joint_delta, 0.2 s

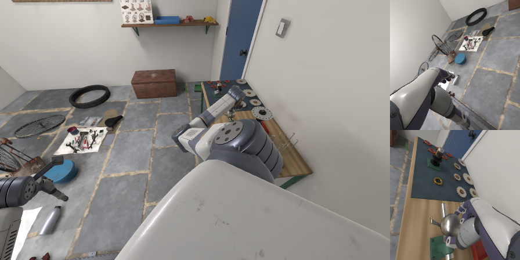R joints 43 18 95 100 -32 -72 -24, 190 -745 105, 0 0 -100, 1 -100 0, 36, tips 15 12 124, 14 83 126, 6 43 74, -10 40 66, -21 39 59. L joints 47 15 -49 91 17 -87 48, 623 50 144, 0 0 -100, -100 0 0, 96, tips 15 12 123, 21 -106 124, 4 -106 125, -13 -107 122, -28 -104 102. Torso joints 774. Base. Head -61 49. Camera 88 -68 663, 32 -58 -75, -88 -48 0

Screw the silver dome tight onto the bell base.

R489507504502538476454485t500506500i501493500m500500499r500500498l500500499 L500500500498501501499500 B500500500 E500500
